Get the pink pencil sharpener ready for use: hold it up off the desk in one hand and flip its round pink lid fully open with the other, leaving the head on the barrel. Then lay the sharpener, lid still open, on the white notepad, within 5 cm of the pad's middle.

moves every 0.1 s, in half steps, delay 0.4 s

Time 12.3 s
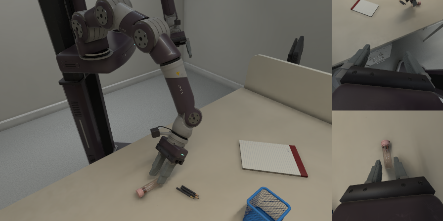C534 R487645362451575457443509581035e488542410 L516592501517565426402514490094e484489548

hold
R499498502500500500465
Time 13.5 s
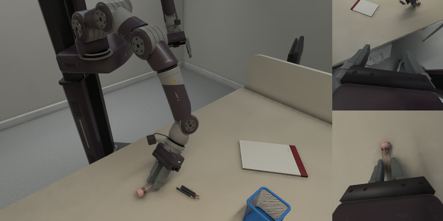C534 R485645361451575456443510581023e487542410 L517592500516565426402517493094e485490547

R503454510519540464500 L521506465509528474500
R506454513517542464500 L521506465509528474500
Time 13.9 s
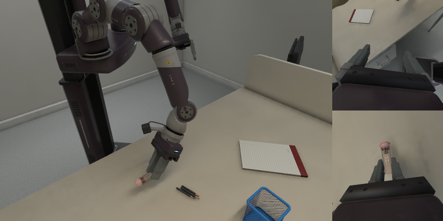C534 R486634362458586471458510590023e482526407 L522594492513567427407534515094e487493542

R514456526513548469500 L523506466507528475500
R516462533512548472500 L522506467507528475500
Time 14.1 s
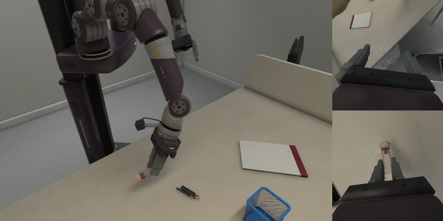C534 R486629363466592481473509596023e478520405 L524595488512568428413542525094e488494539

R520468541509550474500 L523506466507528473500
R522476546509552475500 L524506466507528473500
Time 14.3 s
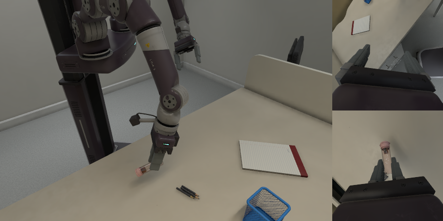C534 R487626365472595488486508599023e477517404 L526595485511568428418547533094e489495538

R523482548510554478500 L523506466507528475500
R525488549511554481500 L522506467507526475500
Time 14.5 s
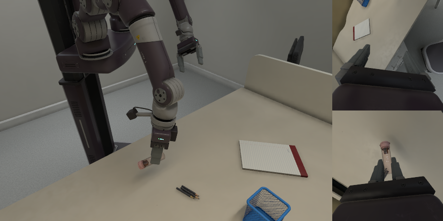C534 R490621368484599498508504600023e472510404 L529596480509570429429555545094e490498535

R525492549512554485500 L523506466507526473500
R525494551513554488500 L523506466509528474500
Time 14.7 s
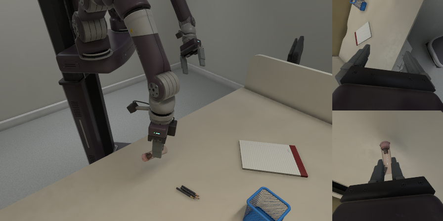C534 R492619373492600502527500596023e470506406 L532597476509571430440560553094e492499532

R525494551515554488500 L523508466509528475500
R525494551517554489500 L524506466507528475500
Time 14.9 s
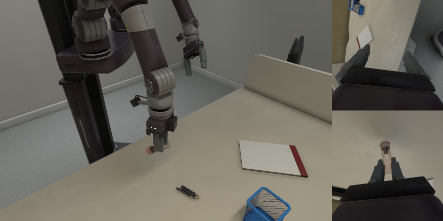C534 R495618378500600506545494589023e469504407 L534598472508572431451563560094e493501530

R525494551518554491500 L522506467507528475500
R525494551520554492500 L522506467507528475500
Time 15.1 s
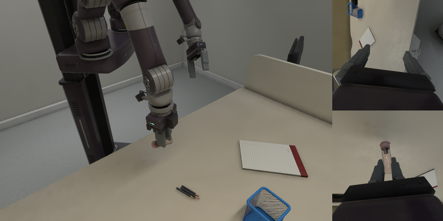C534 R497617383505599510561489579023e469502408 L537599468508574433464565567094e494503527

R525494551522554493500 L523506466507528475500
R523494550524552491500 L524506466507526475500
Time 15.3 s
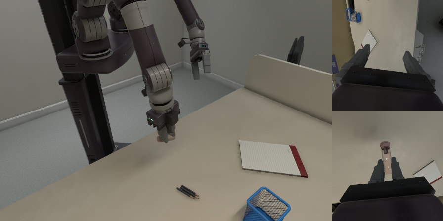C534 R499617386510599512571484568023e469502409 L539600465507575434473565571094e494504526

R523492550527552490500 L524506466507526473500
R525492551527550490500 L523506466507528473500
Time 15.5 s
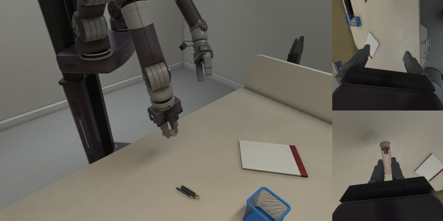C534 R503617393517597517585477548023e470501411 L542601460507576435491565575094e496508522

R525492549527550488500 L523506466507528475500
R526492547526550486500 L523506466507528475500
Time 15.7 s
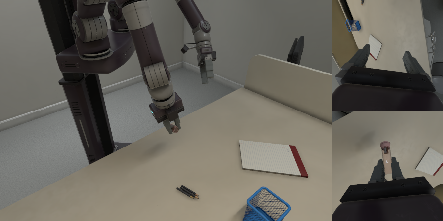C534 R505616398523595521592472529023e470500412 L545602457508577437504563577094e497510520

R526492547526550486500 L523506466507528475500
R525492549527548484500 L519506464507528473500
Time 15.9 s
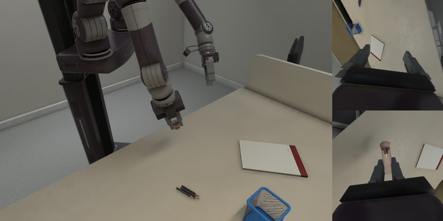C534 R508616403530592525594467509023e469500413 L547602453509578438519560578094e498513517

R526492547526548481500 L515510463507526473500
R525490543524548481500e500510519 L507512462507526475500
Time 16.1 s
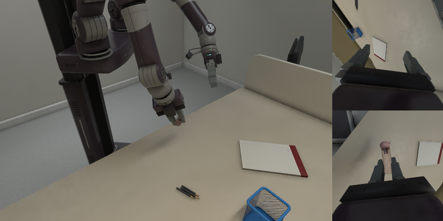C534 R511615408538588527592463488023e469501414 L550603449509579439532555577094e499516515

R525490543524548481500e508512520 L496516463506526477500
R525492538519546481500e506514525 L479524457503516484500e496516486
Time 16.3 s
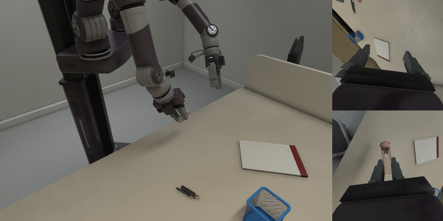C534 R514615412547584528587461469023e468502416 L552604445511580440545550574094e500519512

R520492533516540484500e503510516 L461530453e484524467
R510494520508524488500 L457530460
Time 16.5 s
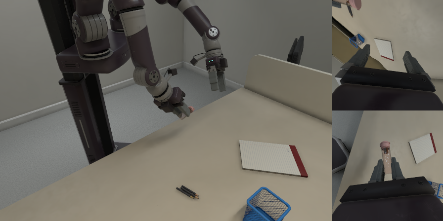C534 R517614417557578525577459451023e468503418 L553606440512580442556543571094e500523509

R501496509504510495500 L464522470
L480510485500500500500
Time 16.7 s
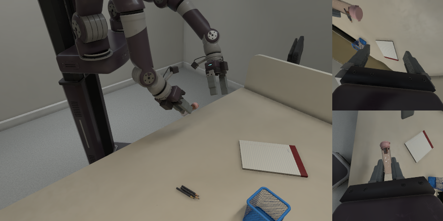C534 R519614421566573520565459436023e469504421 L552608436513580442564538567094e499525506

R499498502500500500500 L492502497
hold
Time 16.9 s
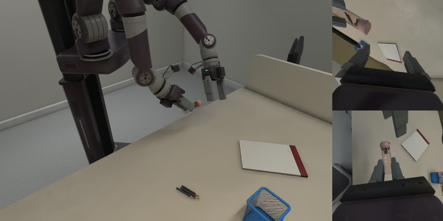C534 R521613423570569516557459428023e470505422 L547612431513581442564537567094e497528503

hold
hold
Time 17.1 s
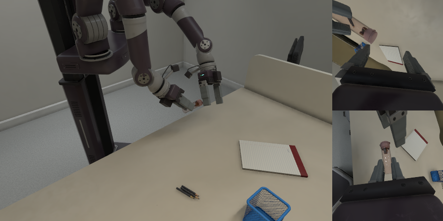C534 R521613423571569516555459427023e470505422 L545614429514581442564537567094e496529502

hold
L497496503
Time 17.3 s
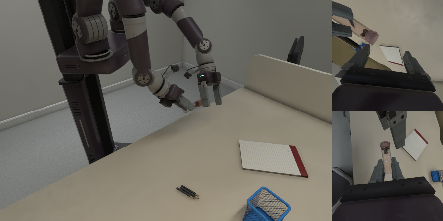C534 R521613423571569516556459428023e470505422 L545614429513581442564537567094e496529502

hold
L497496503
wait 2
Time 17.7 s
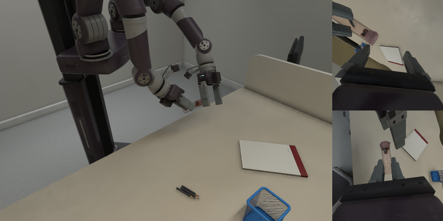C534 R521613423571569516556459428023e470505422 L545614429513581442564537567094e496528502

hold
L494498506
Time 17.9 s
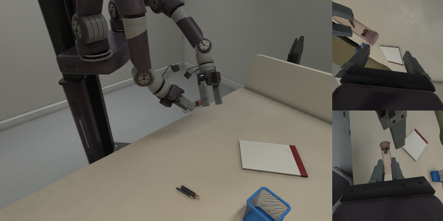C534 R521613423571569516556459428023e470505422 L545613429513581442564537567094e496528502

L488500511
L487502512
L492502512
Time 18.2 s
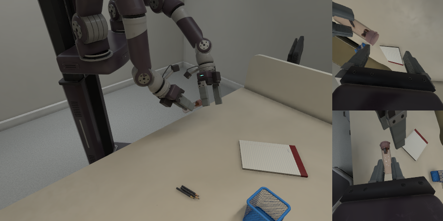C534 R521613423571569516556459428023e470505422 L545613429513581442564537567094e496528502

L495502509
L495502507
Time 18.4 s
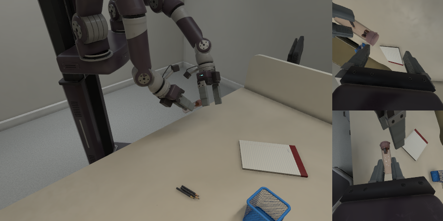C534 R521613423571569516556459428023e470505422 L544613430513581442564537567094e495527502

L496500505
hold
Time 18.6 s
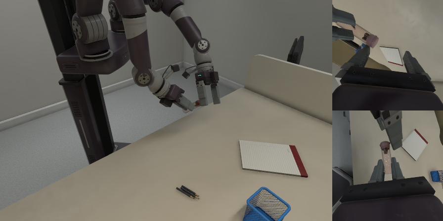C534 R521613423571569516556459428023e470505422 L543614431513580442564537567094e495527503

L497498503
hold
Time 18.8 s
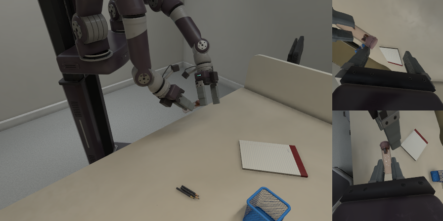C534 R521613423571569516556459428023e470505422 L543614431513581442564537567094e495527503

hold
L499498502
L502496501
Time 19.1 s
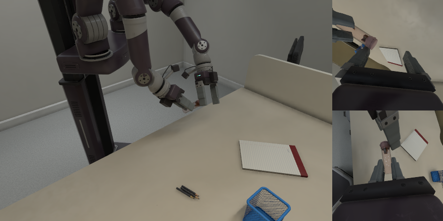C534 R521613423571569516556459428023e470505422 L542614431513581442564538567094e495527503

L505496504
L504496506
L504498508
L504498508
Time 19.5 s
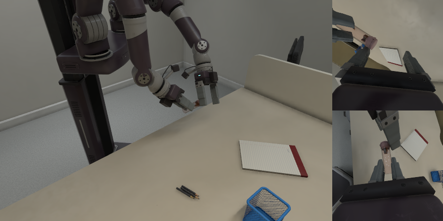C534 R521613423571569516556459428023e470505422 L543614431513581442564538567094e495527503

L504500508
L505500510
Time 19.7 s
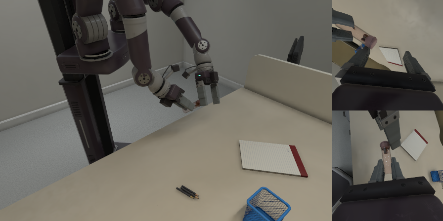C534 R521613423571569516556459428023e470505422 L543614431513581442564538567094e495527503

L506500513
L505500517
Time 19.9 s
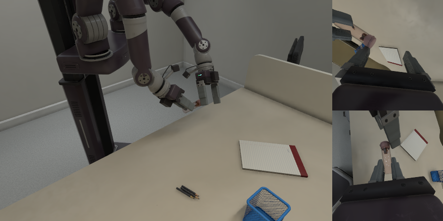C534 R521613423571569516556459428023e470505422 L544614432513581442564538567094e495527504

L504504520
L502508524
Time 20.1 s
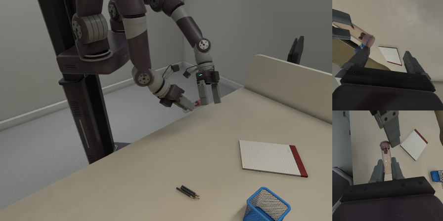C534 R521613423571569516556459428023e470505422 L544614432513581442564537567094e496527504

L495510528
L488512530
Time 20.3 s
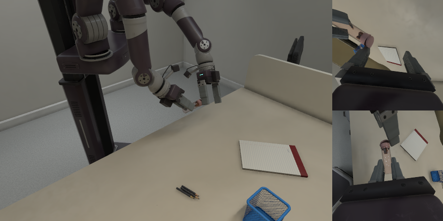C534 R521613423571569516556459428023e470505422 L545615434513581442564537567094e496527505

L481512531
L478510528
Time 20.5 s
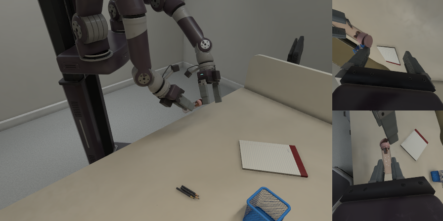C534 R521613423571569516556459428023e470505422 L546615436514580442564538567094e497528506

L480506521
L485504512
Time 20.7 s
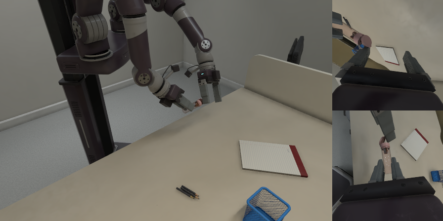C534 R521613423571569516556459428023e470505422 L545617439513580442564538567094e496527508

L489502507
L490502505
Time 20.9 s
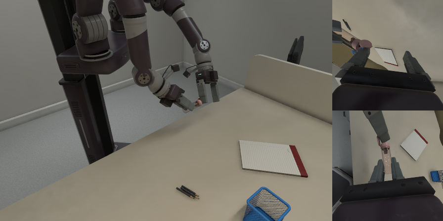C534 R521613423571569516556459428023e470505422 L544618442514580442564538567094e495527509

hold
hold
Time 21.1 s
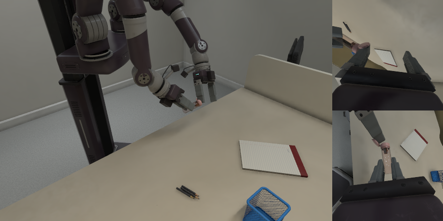C534 R521613423571569516556459428023e470505422 L542619443514580442564537567094e494526510

hold
R529500491 L513496511
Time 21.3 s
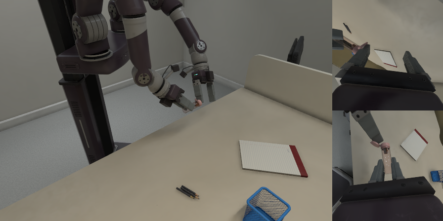C534 R521613423571569516556459428023e470505422 L541619444514580442564537567094e494526510

R558504478503506499500 L528492522
R584506466508518501500 L542484538
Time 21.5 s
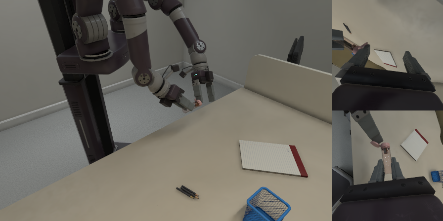C534 R521613423571569516556459428023e470505422 L541619444514580442564537567094e494526510

R597506458512530502500 L544478551
R599508458514534503500 L540470556
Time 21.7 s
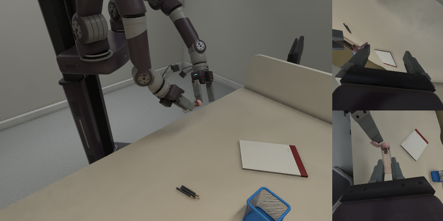C534 R523613422571569516556459428023e471505422 L542619444514580442564537567094e495526510

R599506458516536503500 L532470555
R598506456516538503500 L525474551
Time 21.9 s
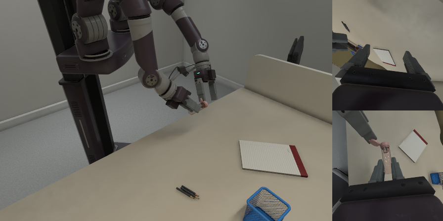C534 R531614419571569515553462424023e475508422 L546618448514580442564537567094e497526512

R598506456516536503500 L517480542
R600508456516536503500 L510486525
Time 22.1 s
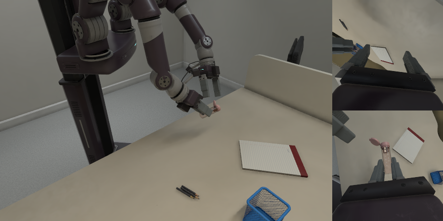C534 R542616414571569510544467416023e480511423 L551615453513580442564538567094e499524516

R598512456516536503500
R595524459516536503500
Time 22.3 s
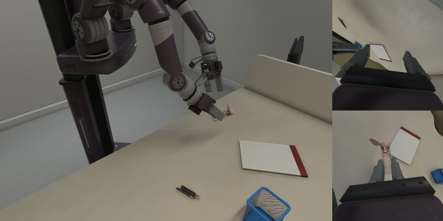C534 R553617409571570505533473409023e485514423 L554612459514580442564538567094e500522519

R588536461514536503500
R570546469512532502500
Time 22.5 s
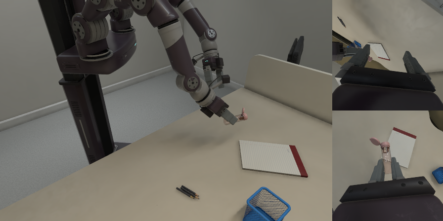C534 R563618404570571501522480405023e490518423 L555611462514580442564537567094e501521521

R553552476510528501500
R540556482508524501500
